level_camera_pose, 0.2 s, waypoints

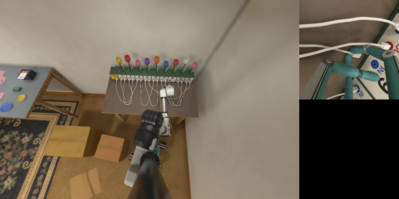R 227 1134 667, 11 77 63, 13 -64 76, 35, tips 0 53 154, 9 4 198, -8 4 198. Base. Head -72 66. Camera 1991, 0 91 40, 100 0 0
R557783417511577563513436576035t500500500i500500500m500500500 B500500500 E500500

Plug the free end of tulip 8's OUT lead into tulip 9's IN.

R557784417511577563513436576021i490496496m510497496
